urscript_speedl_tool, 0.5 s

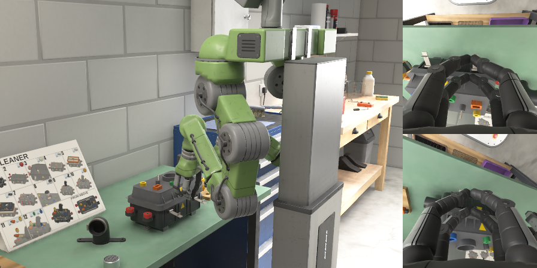R 42 556 1578, -25 97 0, -20 -5 -98, 0, tips 19 -6 147, 18 8 147, -18 8 147, -18 -6 147. L -47 551 1466, -9 97 24, -61 14 -78, 0, tips 19 7 147, 18 -5 147, -18 -6 147, -18 6 147. Base. Camera 1480, 0 23 97, 100 -1 0

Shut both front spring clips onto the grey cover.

speedl(in_tool([0.039, -0.012, 0.118, 0.00, 0.00, 0.64]), a=5) # right
rq_move(255) # right
set_thumb([0.000, 0.001, 0.001]) # right
set_index([0.000, -0.004, 0.000]) # right
set_middle([0.000, -0.002, 0.000]) # right
set_ring([0.000, 0.005, -0.002]) # right
speedl(in_tool([0.052, 0.026, 0.119, 0.00, 0.00, -0.05]), a=5) # left
rq_move(255) # left
set_thumb([0.000, 0.000, 0.000]) # left
set_index([0.000, 0.000, 0.000]) # left
set_middle([0.000, -0.002, -0.001]) # left
set_ring([0.000, 0.002, 0.000]) # left
set_base([0.000, 0.000, 0.000])
